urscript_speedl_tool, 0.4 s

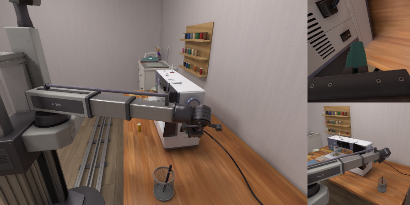R 169 409 646, -4 76 65, 4 65 -76, 0. Base. Camera 585, 0 38 93, 100 0 0

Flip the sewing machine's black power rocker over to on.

speedl(in_tool([0.000, 0.045, 0.053, 0.04, 0.00, 0.00]), a=5)
rq_move(254)
set_base([0.000, 0.000, 0.000])
